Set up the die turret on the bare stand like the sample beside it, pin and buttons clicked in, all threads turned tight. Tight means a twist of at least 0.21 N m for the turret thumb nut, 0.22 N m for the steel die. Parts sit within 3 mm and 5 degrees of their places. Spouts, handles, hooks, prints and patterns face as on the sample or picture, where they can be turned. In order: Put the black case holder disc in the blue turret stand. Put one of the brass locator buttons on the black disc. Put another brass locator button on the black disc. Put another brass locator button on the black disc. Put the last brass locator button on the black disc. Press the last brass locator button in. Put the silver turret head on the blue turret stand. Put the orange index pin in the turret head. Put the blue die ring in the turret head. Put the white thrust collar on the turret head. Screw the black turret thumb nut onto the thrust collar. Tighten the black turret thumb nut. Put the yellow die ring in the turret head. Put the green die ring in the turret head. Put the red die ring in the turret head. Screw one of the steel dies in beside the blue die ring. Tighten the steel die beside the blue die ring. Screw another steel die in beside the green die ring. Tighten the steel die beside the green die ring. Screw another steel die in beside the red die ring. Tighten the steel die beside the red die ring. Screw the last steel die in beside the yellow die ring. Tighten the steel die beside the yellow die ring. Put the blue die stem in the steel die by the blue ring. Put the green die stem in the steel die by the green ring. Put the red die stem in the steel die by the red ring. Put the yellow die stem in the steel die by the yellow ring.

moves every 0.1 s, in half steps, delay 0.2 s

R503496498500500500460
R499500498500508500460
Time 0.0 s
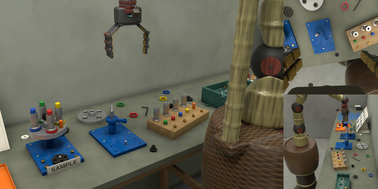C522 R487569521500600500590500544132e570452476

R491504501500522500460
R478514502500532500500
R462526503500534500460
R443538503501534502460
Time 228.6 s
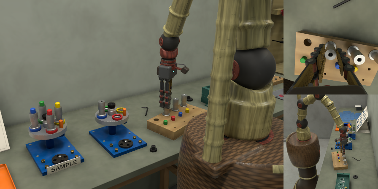C522 R529629550500600500548500588026e552473495

R502462499
R502446499
R498436497500492500500
R489434493500478500500
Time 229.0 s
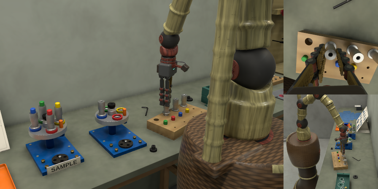C522 R529624549500600500548500588026e554470491

R472438489500468500500
R454442484500464500500
R434446478500462500500
R419452468500462500500
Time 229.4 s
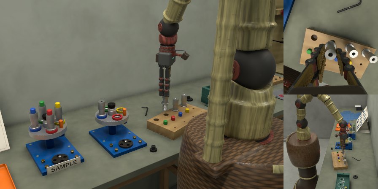C522 R525612548500600500533500595026e554464483

R407456464500462500500
R401460463498464501500
R398468462498466501500
R398474462499466503500
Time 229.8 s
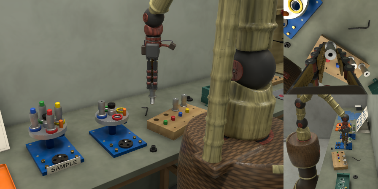C522 R509603542501600500509499600026e550462478

R397476461499466503500
R397480461499464503500
R404484464499462503500
R414492469499462503500
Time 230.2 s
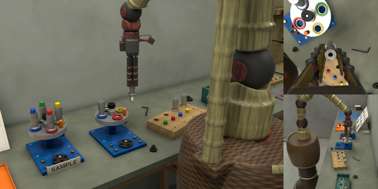C522 R487598534501600500483500599026e542462475

R430500475498462501500
R448510481498462501500
R468518487499468503500
R487520494499476503500
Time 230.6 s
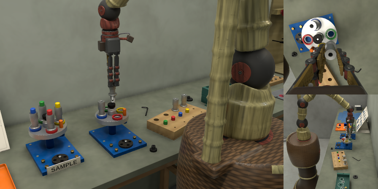C522 R467597527501600500454501589026e531465474

R501514497501486502500
R504504500
hold
hold
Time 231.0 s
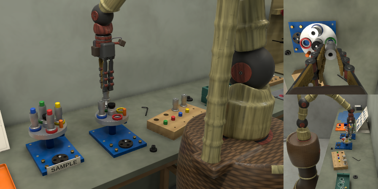C522 R464601526500600500440500580026e530467475

hold
hold
hold
hold
hold
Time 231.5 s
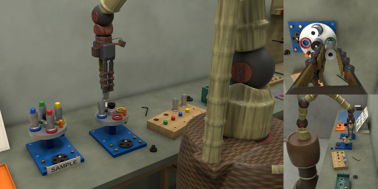C522 R464601526500600500441500580026e529467475

R504498500
R503504501
R503508501
R502508499
R503508498
R503508498
